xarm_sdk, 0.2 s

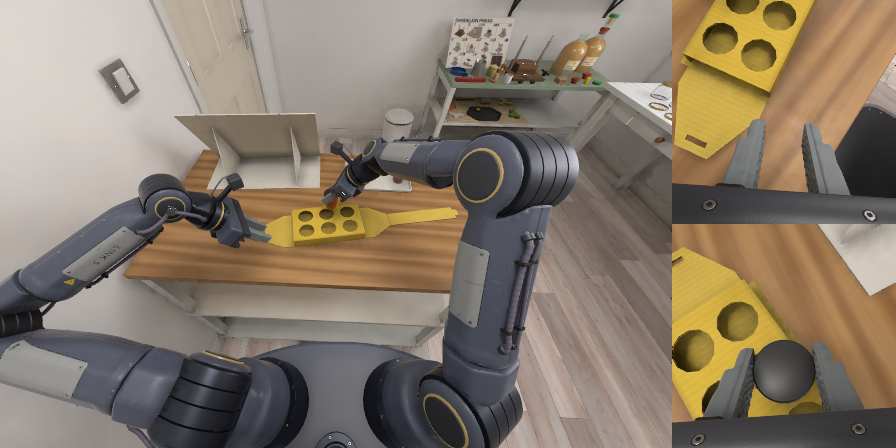R 568 21 106, 24 56 -79, 92 -39 1, 42. L 398 182 145, 27 -51 -82, -88 -47 0, 28. Base. Head 0 52. Camera 48 1 629, 61 0 -79, 0 -100 0
right.set_servo_cartesian([568.1, 20.8, 106.0, 179.5, -37.5, 67.2])
right.set_gripper_position(326)
left.set_servo_cartesian([397.5, 182.1, 145.2, 179.9, -35.0, -62.0])
left.set_gripper_position(213)
base.move(0.0, 0.0, 0.0)
head.move(0.0, 52.0)

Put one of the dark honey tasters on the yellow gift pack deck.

right.set_servo_cartesian([529.2, 56.9, 99.8, 180.0, -37.6, 73.3])
right.set_gripper_position(252)
left.set_servo_cartesian([397.5, 182.2, 145.2, 179.9, -35.1, -62.0])
base.move(0.0, 0.2, 0.0)
